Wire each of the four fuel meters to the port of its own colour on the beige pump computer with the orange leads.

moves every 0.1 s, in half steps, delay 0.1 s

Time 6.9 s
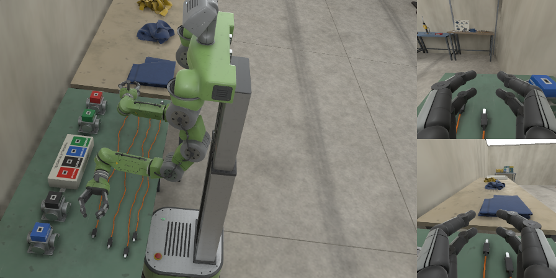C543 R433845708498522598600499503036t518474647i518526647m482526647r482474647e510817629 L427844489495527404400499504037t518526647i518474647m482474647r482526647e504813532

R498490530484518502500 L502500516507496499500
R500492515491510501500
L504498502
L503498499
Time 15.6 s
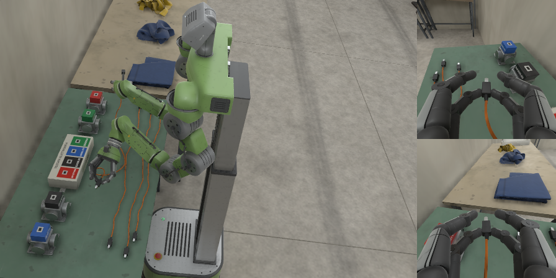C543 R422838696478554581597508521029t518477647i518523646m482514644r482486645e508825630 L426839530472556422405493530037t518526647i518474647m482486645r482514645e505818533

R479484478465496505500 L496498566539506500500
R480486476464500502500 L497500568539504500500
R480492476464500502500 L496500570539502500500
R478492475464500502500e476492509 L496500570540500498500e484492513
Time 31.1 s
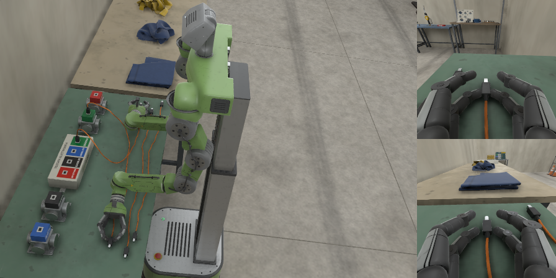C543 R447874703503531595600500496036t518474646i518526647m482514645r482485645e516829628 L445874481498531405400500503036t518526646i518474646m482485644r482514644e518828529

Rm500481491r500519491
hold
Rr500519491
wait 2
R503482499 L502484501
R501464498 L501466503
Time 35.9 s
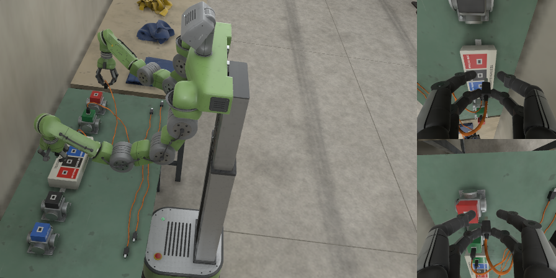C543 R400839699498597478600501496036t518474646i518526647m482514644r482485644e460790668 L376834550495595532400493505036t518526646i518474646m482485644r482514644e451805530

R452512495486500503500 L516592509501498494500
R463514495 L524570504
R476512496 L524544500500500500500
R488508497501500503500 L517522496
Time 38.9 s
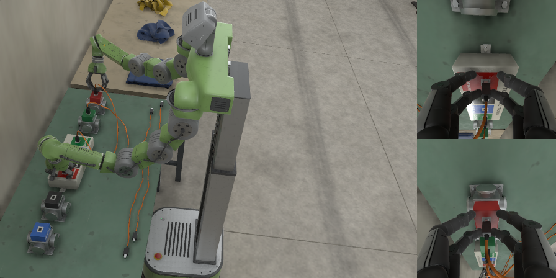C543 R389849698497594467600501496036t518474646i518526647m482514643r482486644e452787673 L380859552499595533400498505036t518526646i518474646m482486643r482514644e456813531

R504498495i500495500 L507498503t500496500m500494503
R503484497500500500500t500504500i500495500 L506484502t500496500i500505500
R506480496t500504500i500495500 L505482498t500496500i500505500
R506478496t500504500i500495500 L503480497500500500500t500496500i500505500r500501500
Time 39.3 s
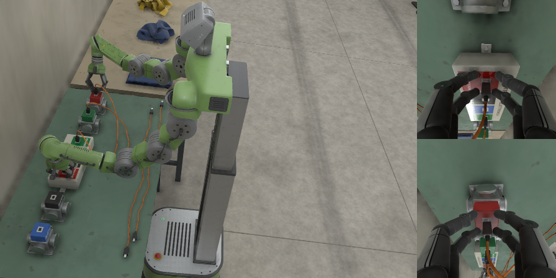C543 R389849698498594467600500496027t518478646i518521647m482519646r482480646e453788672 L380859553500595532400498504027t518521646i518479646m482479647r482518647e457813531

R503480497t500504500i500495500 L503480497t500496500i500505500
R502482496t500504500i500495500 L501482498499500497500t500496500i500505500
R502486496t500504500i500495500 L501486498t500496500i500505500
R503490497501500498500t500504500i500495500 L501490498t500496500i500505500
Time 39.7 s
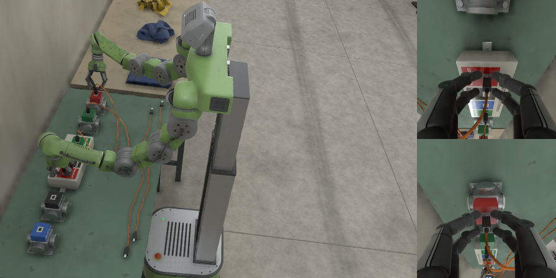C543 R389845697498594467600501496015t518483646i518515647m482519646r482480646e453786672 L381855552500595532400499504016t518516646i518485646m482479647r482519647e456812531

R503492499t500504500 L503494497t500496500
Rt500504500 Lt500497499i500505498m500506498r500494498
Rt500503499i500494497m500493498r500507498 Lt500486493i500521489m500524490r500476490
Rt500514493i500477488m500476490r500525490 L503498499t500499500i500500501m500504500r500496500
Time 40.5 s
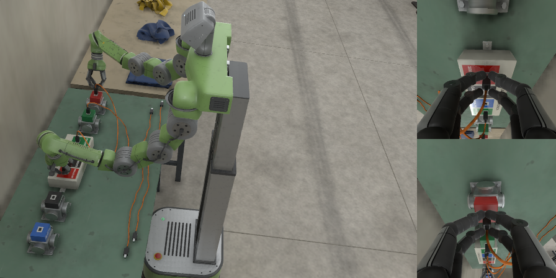C543 R389844698499594467600500496000t518491646i518507646m482512646r482488646e452786672 L381854552501595531400500504001t518509646i518493646m482487646r482511646e456812531

Rt500499501i500503501m500499501r500501501 Lt500502501i500495502m500501502r500504502
R503496497m500500502 Lt500494498i500508497m500508498r500492497
Rt500498501m500500502 Lt500486494i500519490m500519491r500480491
R503504497 L503506497t500502501i500496501m500499501r500500501
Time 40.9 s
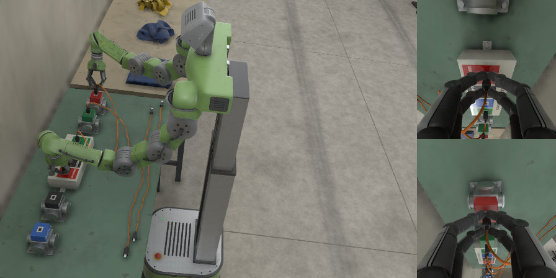C543 R389844698499594467600500496001t518491647i518508646m482511646r482490646e452786672 L381854552501595531400499504000t518508646i518494645m482491645r482510645e456812531

R503510497 L503512499i500494502m500499502r500501502
R502516496 L503518499m500499502
R502520496m500499499r500501500 L500524500
R500528496 L500532500r500501501
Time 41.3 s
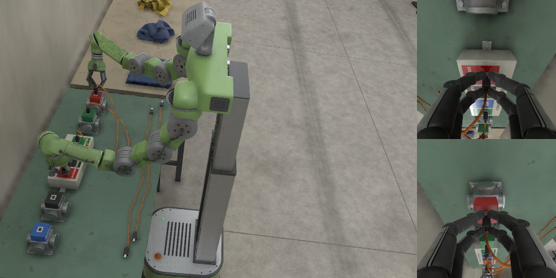C543 R389845698498594467600500496004t518490647i518510647m482511647r482489647e452786672 L380855553500595532400499504003t518510646i518491646m482490646r482509646e456812531

R498534495 L500536500499500497500
R500536496m500498500 L499534502r500501501
R499532497 L502536501r500502502
Rm500497501 L503536499m500500502
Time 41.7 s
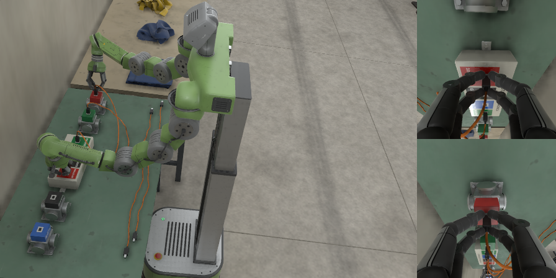C543 R389847697497594466600501496004t518490647i518510647m482511646r482490646e451785673 L380856553500594533400499505004t518510646i518490647m482489645r482509646e455811531

R500532500 L502536496
Rm500497501 Lm500500503
R498530499r500501501 Lr500503503
Rm500496501
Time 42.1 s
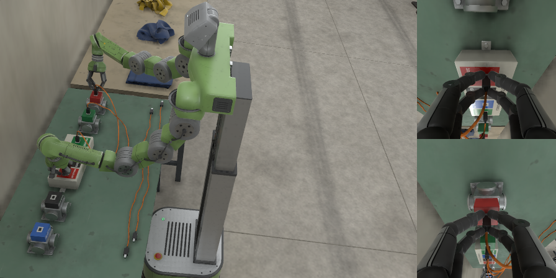C543 R389847698497594466600501496004t518490647i518510647m482511646r482489646e451784674 L380856553500594534400498505004t518510646i518490647m482490646r482509646e455811531

hold
R498528499t500497500i500504500m500500501r500498501 L500534496t500503500i500497500m500496503r500506502
R501514498t500491500i500509500m500507501r500491501 L502518496t500509500i500491500m500489503r500513502
R505496498t500486500i500514500m500515501r500483501 L503502497t500514500i500486500m500480502r500521501
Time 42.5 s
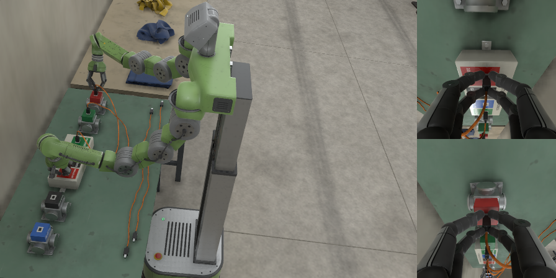C543 R389847698498594466600501496007t518488647i518512647m482511646r482489646e451784674 L380856553500594534400499505007t518512647i518489647m482491646r482510646e455811531

R503488497t500488500i500513500m500519501r500480501 L503494499t500513500i500487500m500475502r500525501
R503482497m500512500 L504488500m500481501r500510499
R509482495t500497500m500504500r500497500 L508484497t500503500m500497499r500500499
R511486496m500499500r500502500 L511488496m500504498r500495499
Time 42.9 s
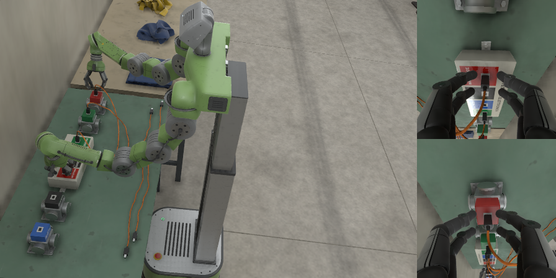C543 R388845698499594467600500496035t518474647i518525647m482528647r482470647e452786672 L380855552501595532400500504036t518526647i518475647m482469648r482530647e456812531

Rr500504500
hold
L498502499m500501500
Lr500499500
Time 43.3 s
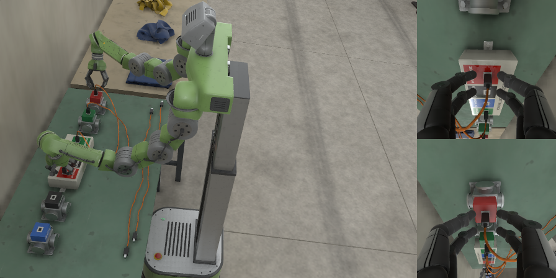C543 R389844697499594467600500496036t518474647i518526647m482526647r482474647e453786672 L381854552501595532400500504036t518526647i518474647m482473646r482527646e456812531

hold
R505496498
hold
R505496498
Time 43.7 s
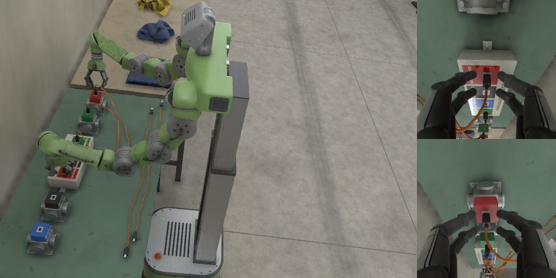C543 R389844698499594467600500496036t518474647i518526647m482526647r482474647e453786672 L381854552501595532400500504036t518526647i518474647m482474646r482526646e456812531

hold
R503498497
hold
L503498497
hold
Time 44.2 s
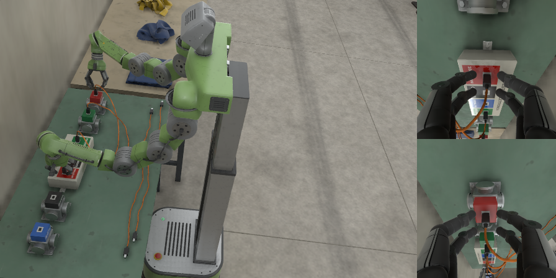C543 R389844698499594467600500496036t518474647i518526647m482526647r482474647e453786672 L381854552501595532400500504036t518526647i518474647m482474646r482526646e456812531

Re497490503
Re497482501 Le497494501
R503496503 L501496492
R505492518 L502490475
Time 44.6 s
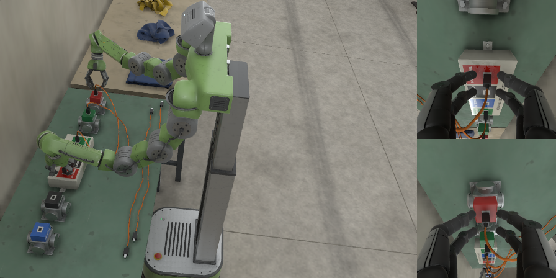C543 R389844698499594467600500496036t518474647i518526647m482526647r482474647e453784673 L381854552501595532400500505036t518526647i518474647m482474646r482526646e456811531

R512482533500500504500 L506476457501500503500
R535480539503500514500 L516454442500500504500
R558482532508500521500 L528430436497500512500
R571486517517500527500 L540412432493500521500
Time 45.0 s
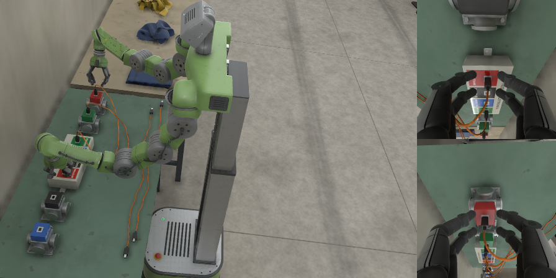C543 R393842705493595468600506496036t518474647i518526647m482526647r482474647e460787674 L382847543499595532400497504036t518526647i518474647m482474646r482526646e458811527

R573488503524498530500 L551406433487500529500
R568492494530496526500 L560414432478502532500
R556496491534496521500 L564432432470504530500
R547500492536496518500 L566456437463504525500
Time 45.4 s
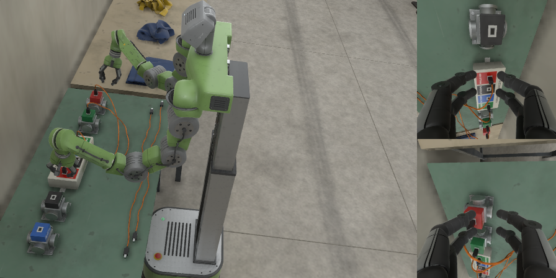C543 R405839707476596483597524499036t518474647i518526647m482526647r482474647e474801666 L391831531481595523402479506036t518526647i518474647m482474646r482526646e468812525

R543502490538494514500 L566474443459504519500
R542502488540494508500 L565488450457504514500
R543502486541496505500 L565496450455504509500
R544502484540498502500 L567504450455502504500
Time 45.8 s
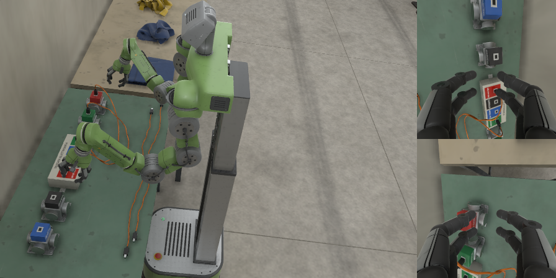C543 R415840706465593512593533513036t518474647i518526647m482526647r482474647e490814648 L406824517465593494408466518036t518526647i518474647m482474646r482526646e488816528

R543504481541498500500 L569506451454500502500
R543508481542500498500 L568508453452500501500
R542508483542500498500 L568510453452500501500
R540510482542500498500 L569510456452498501500
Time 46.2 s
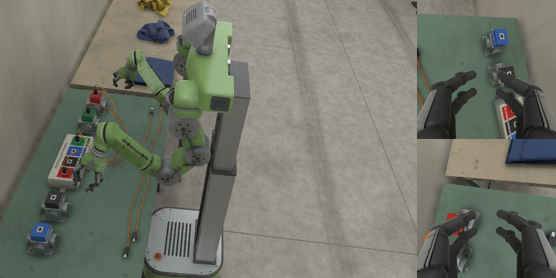C543 R424841703464585539593528523036t518474647i518526647m482526647r482474647e504820634 L420825506463585464408472529036t518526647i518474647m482474646r482526646e505821530

R541510481542500498500 L569510456452496499500
R542512479541500496500 L567510455452496499500
R541512481541502496500 L567510455455494498500
R539516480541504496500 L565512456456490496500
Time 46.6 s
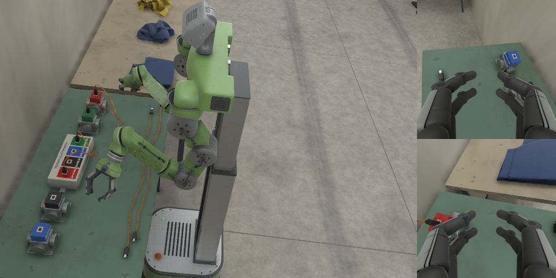C543 R432842700466572560593520529036t518474647i518526647m482526647r482474647e516822626 L432826497464571439408482534036t518526647i518474647m482474646r482526646e520822529

R538518482541506496500 L565514456456484496500
R540520482541510496500 L568518453458480497500
R543524481539516495500 L572528448462476497500
R547530481535522495500 L575548441467472497500
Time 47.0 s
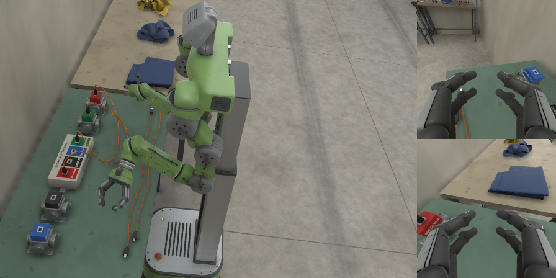C543 R441845696472550582596507528036t518474647i518526647m482526647r482474647e533823623 L448829485474546415404495527036t518526647i518474647m482474646r482526646e539820525

R553534484530526496500 L571572441473470497500
R563542486523532497500 L554594449483472499500
R568548488516532498500 L536606461492476499500
R564550493507526499500 L519602476498484499500
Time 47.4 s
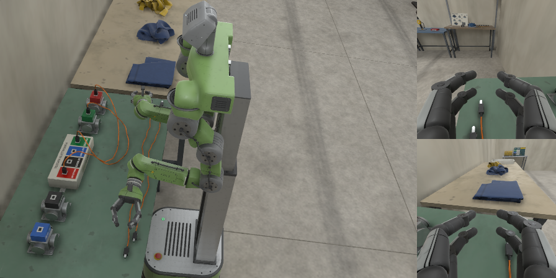C543 R454853693490533594600501510036t518474647i518526647m482526647r482474647e536823627 L462845474493531405400499507036t518526647i518474647m482474646r482526646e543821529

R554546495503518499500 L508586486502492501500
R543538497500510500500 L503566493
R527524498 L501542498
R513512499 L500520500
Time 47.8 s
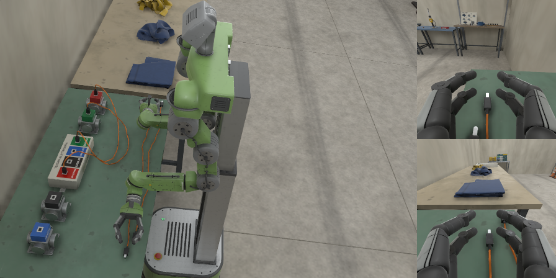C543 R464861692500530595600500500036t518474647i518526647m482526647r482474647e538823627 L464860471498531405400499502036t518526647i518474647m482474646r482526646e540823530

hold
L500498500500500500500
hold
hold
hold
